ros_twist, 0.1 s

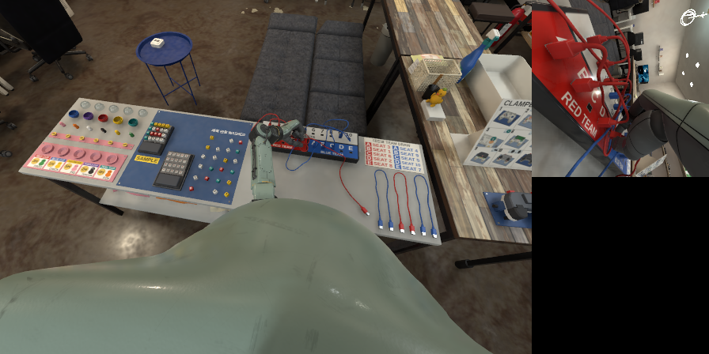R 726 -8 69, 1 -70 -71, 98 -12 14, 0, tips 19 43 148, 21 70 150, 8 54 75, -13 51 67. Base. Camera 91 14 876, 46 11 -88, 23 -97 0

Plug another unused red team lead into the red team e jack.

twist: {linear: {x: 0.015, y: 0.011, z: -0.016}, angular: {x: -0.18, y: 0.13, z: -0.42}}
gripper: {position: 0.000}
thumb: {thumb_x: 0.001, thumb_y: 0.024, thumb_z: -0.011}
index: {index_x: 0.000, index_y: -0.022, index_z: -0.011}
middle: {middle_x: 0.000, middle_y: 0.000, middle_z: 0.000}
ring: {ring_x: 0.000, ring_y: 0.000, ring_z: 0.000}
cmd_vel: {linear: {x: 0.000, y: 0.000}, angular: {z: 0.00}}
